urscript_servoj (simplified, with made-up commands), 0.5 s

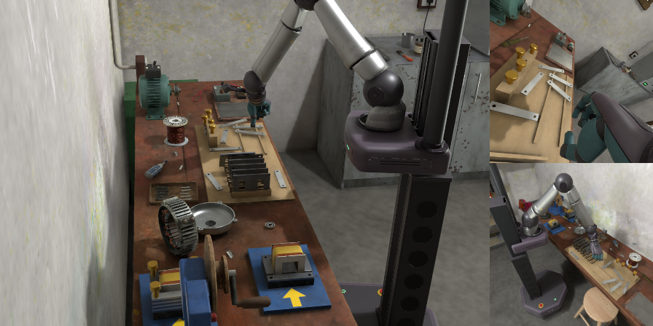R joints 32 46 4 104 106 -40 -50, 439 -323 124, -1 -2 -100, -10 -99 2, 14, tips 17 26 107, 17 68 107, 6 43 75, -10 41 66, -22 39 59. Torso joints 735. Base. Camera 387 1650 994, 4 -89 -46, -100 -5 2
servoj([0.5569, 0.8094, 0.0769, 1.8094, 1.8419, -0.6934, -0.8686])
rq_move(217)
set_thumb([0.017, 0.026, 0.107])
set_index([0.017, 0.068, 0.107])
set_middle([0.006, 0.043, 0.075])
set_ring([-0.010, 0.041, 0.066])
set_little([-0.022, 0.039, 0.059])
set_torso([0.735])
set_base([0.000, 0.000, 0.0000])

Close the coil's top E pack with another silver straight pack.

servoj([0.7653, 1.0371, 0.0901, 1.3961, 1.9232, -0.6811, -1.1818])
rq_move(218)
set_index([0.017, 0.067, 0.108])
set_little([-0.022, 0.040, 0.059])
